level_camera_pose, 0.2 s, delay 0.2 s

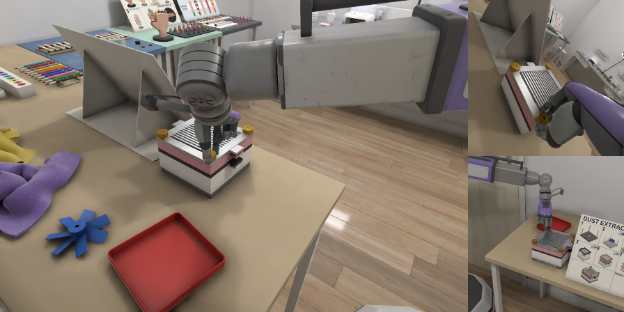R -34 337 479, 1 100 0, 12 0 99, 17, tips 15 30 122, 24 63 123, 6 62 123, -8 29 69, -16 30 60. Base. Camera 1216, 3 58 81, 100 -5 0
R492584370501600500512500599017t500500500i500500500m500500500r500500500l500500500 B500500500

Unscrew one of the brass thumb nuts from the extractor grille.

R492584370500600499431500572002t501520492i498490498m500489495r500499496l500500498
